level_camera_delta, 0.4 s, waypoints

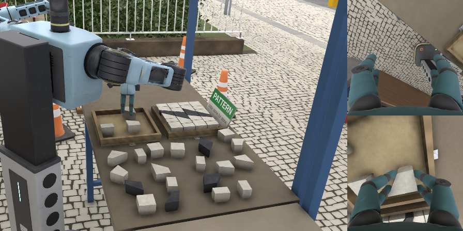R -157 745 1582, 0 100 0, -5 0 100, 30, tips 19 -23 130, 19 23 130, -19 33 131, -19 -38 131. L -500 557 1769, 0 100 0, 80 0 -60, 112, tips 19 66 131, 19 -66 131, -19 -66 131, -19 66 131. Base. Camera 1646, 3 44 90, 100 -7 0

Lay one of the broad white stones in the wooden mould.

R499512500500500500485t500512497i500482494m500475493r500524495 L500500500 B500500500
